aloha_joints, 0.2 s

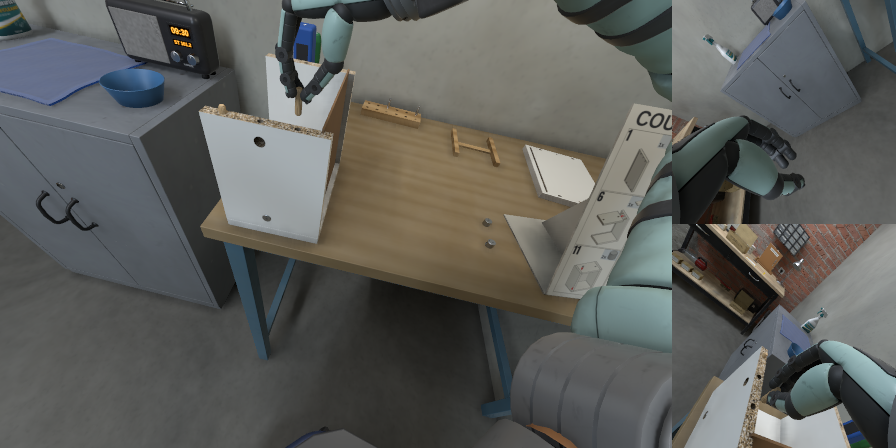R joints 131 94 -77 122 125 -70 50, 471 -165 250, 15 15 -98, 81 55 21, 1, tips 13 32 103, 20 46 105, 6 46 105. L joints 22 132 -61 74 -8 68 73, 372 657 67, -1 1 -100, -95 32 1, 16, tips 12 -25 105, 20 -54 105, 5 -54 105. Torso joints 141. Base. Head -30 35. Camera 206 -43 367, 53 -41 -74, -48 -87 13
[0.381, 2.297, -1.064, 1.300, -0.133, 1.183, 1.276, 0.20, 0.012, -0.025, 0.105, 0.020, -0.054, 0.105, 0.005, -0.054, 0.105, 2.294, 1.634, -1.348, 2.122, 2.187, -1.222, 0.869, 0.02, 0.013, 0.032, 0.103, 0.020, 0.046, 0.105, 0.006, 0.046, 0.105, 0.141, 0.000, 0.000, 0.000, -0.521, 0.612]

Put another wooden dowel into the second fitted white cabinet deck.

[0.382, 2.298, -1.066, 1.301, -0.132, 1.183, 1.275, 0.20, 0.013, -0.025, 0.105, 0.020, -0.054, 0.105, 0.005, -0.054, 0.105, 2.281, 1.628, -1.354, 2.120, 2.201, -1.228, 0.869, 0.00, 0.013, 0.035, 0.103, 0.019, 0.045, 0.104, 0.006, 0.046, 0.104, 0.141, 0.000, 0.000, 0.000, -0.520, 0.612]
